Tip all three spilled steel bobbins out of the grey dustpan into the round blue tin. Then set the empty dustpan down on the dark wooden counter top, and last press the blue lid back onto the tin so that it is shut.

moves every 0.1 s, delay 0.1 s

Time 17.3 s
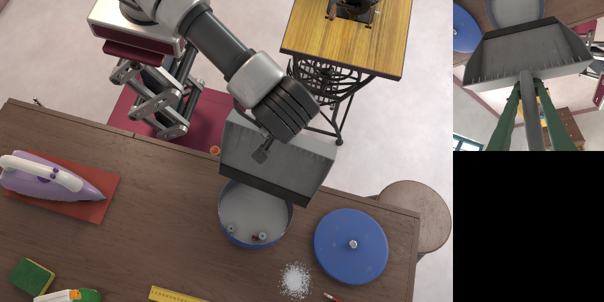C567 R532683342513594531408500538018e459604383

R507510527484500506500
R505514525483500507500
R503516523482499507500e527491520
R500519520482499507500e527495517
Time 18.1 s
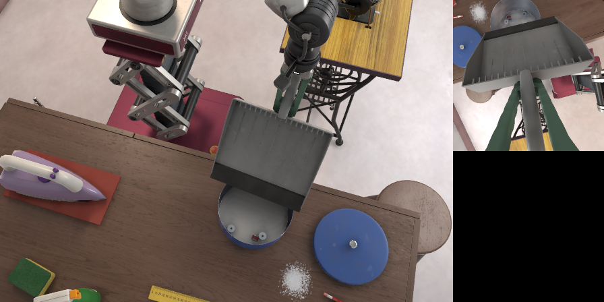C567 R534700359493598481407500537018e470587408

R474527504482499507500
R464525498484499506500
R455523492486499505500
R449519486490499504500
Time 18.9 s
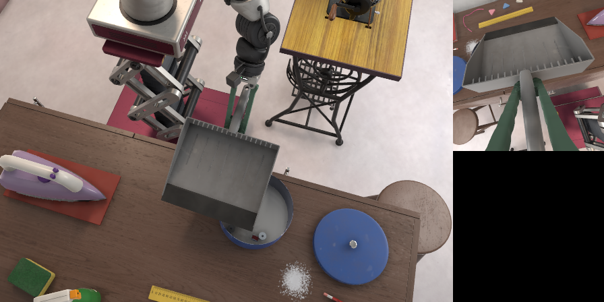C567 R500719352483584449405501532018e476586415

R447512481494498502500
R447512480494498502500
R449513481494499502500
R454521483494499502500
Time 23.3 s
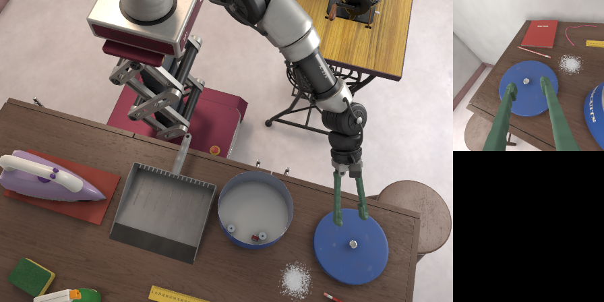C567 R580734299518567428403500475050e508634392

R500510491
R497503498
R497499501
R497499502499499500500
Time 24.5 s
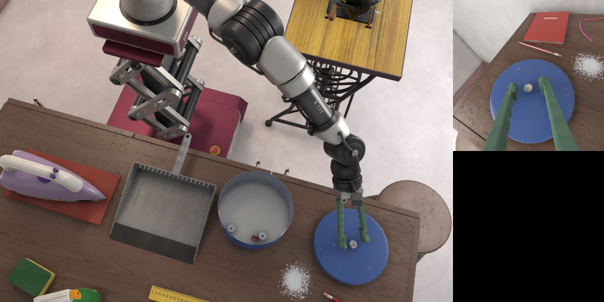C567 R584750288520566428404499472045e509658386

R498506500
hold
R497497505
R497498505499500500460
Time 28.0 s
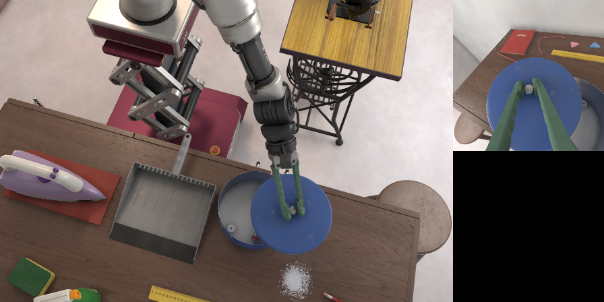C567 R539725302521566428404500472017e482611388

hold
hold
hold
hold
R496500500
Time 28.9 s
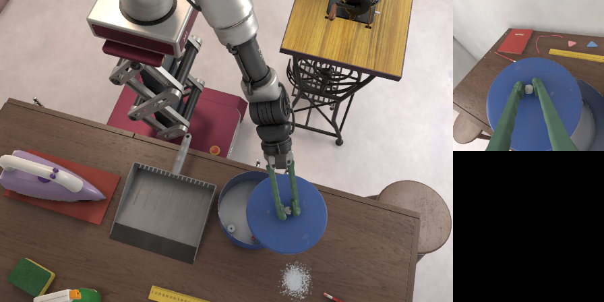C567 R538725302521566428404500472017e482611388

R487501505
R475503508501500500500
R466505510
R464505510502500500500
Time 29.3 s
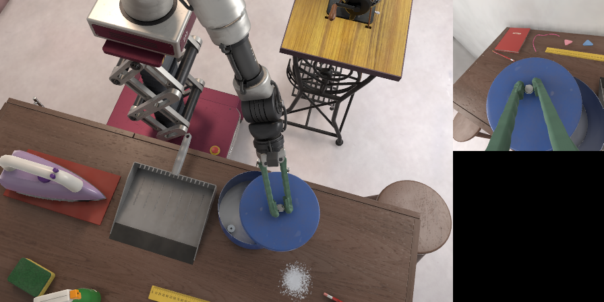C567 R530726305521566428404500472017e476609386

R470505509
R477504507
R485506504
R490509502
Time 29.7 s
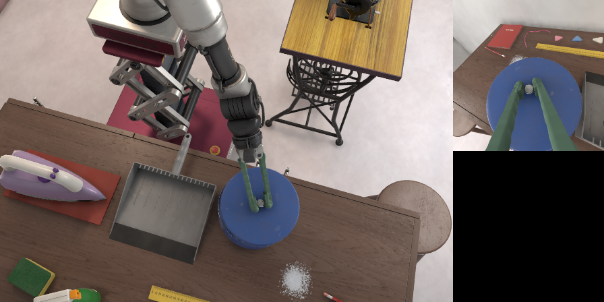C567 R521728307521567429404500472017e470607384

R494511501
R497512501
R497512501
R497511501
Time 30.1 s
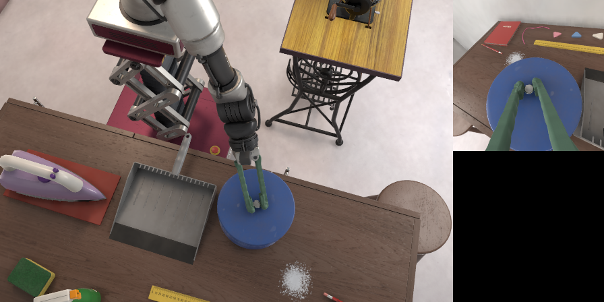C567 R520734308521567429404500472017e470612381

R498507501
R498502500
R498501500501500500500
hold
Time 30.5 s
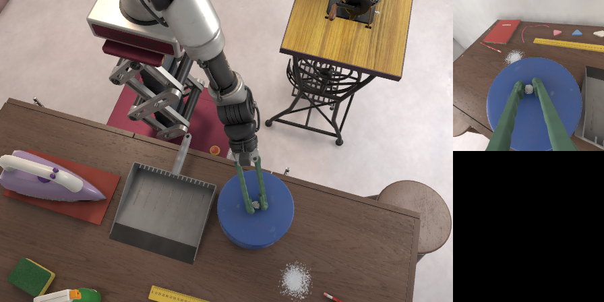C567 R520736308521567429404500472017e470613380

hold
R498504500
R498507500
R498510500
R498513500
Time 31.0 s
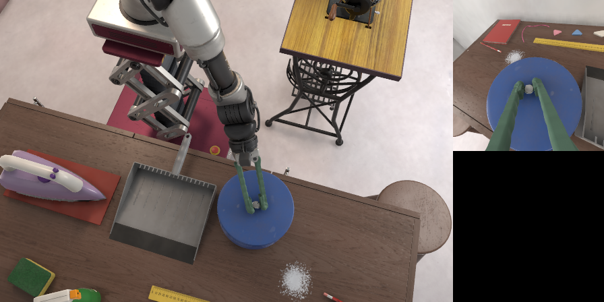C567 R520736308521567429404500472017e470613380

hold
hold
R498507500
R498502500502500500540
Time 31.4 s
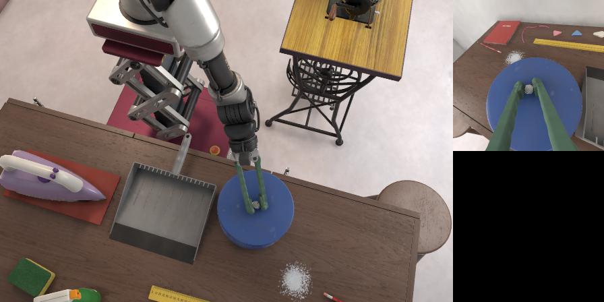C567 R520736308521567428404500472017e470613380

R498500500501500500540
R498500500501500500540
R496501499501500500536
hold
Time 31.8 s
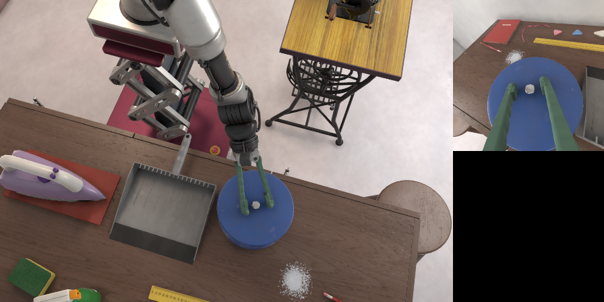C567 R520736308521568429404500472057e470613380

R497500500
hold
hold
hold
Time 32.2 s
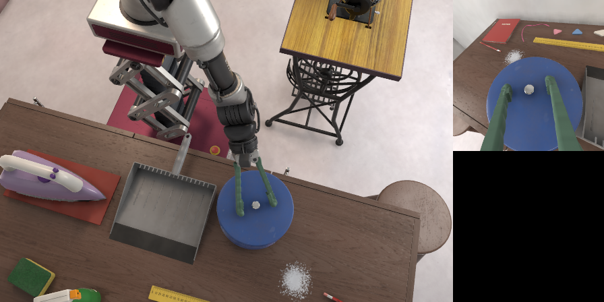C567 R520736308521568430404500472070e470613380

hold
R498498501
R497488505
R495477510
R494465514
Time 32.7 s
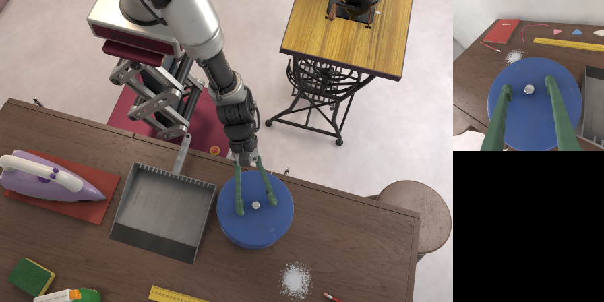C567 R520734308521568430404500472070e469611381

R493457517
R492453518
R491454518
R493462515
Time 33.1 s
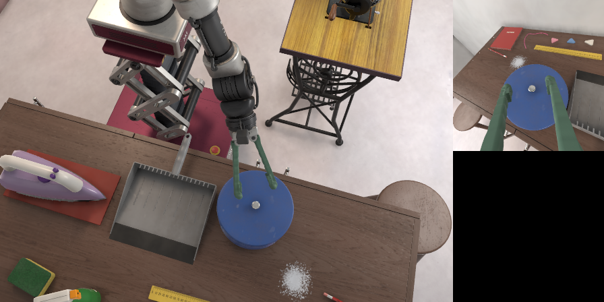C567 R517714316521568430404500472070e465592398

R495473511
R496485506
hold
hold
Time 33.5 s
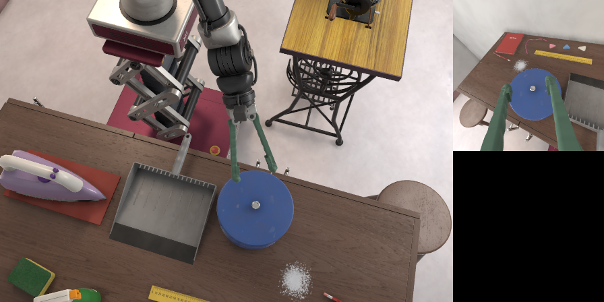C567 R516704320521568430404501472070e464587405

hold
hold
hold
hold
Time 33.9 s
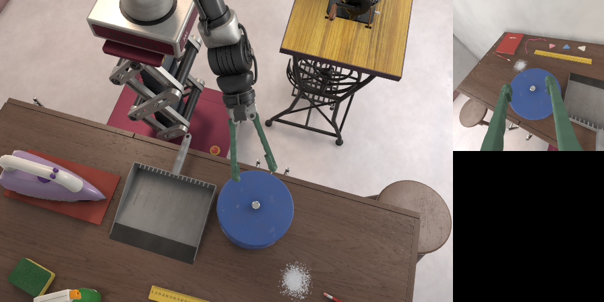C567 R516704320521568430404500472070e464587405

hold
hold
R497500500
hold
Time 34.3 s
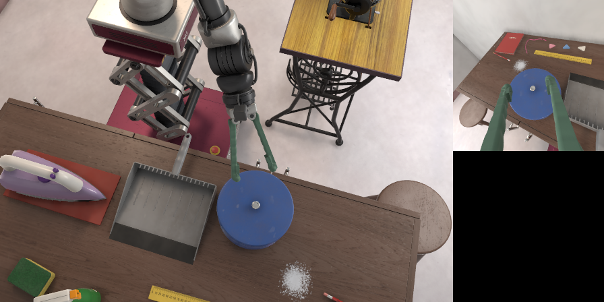C567 R516704320521568430404500472070e464587405

hold
hold
hold
hold
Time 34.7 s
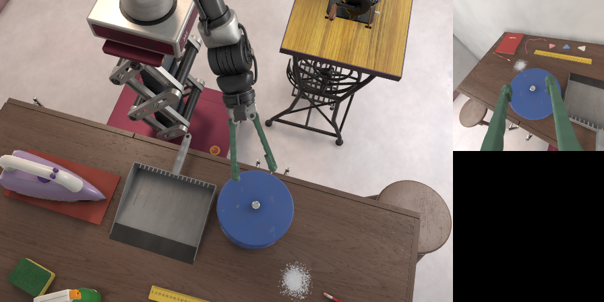C567 R516704320521568430404500472070e464587405

done
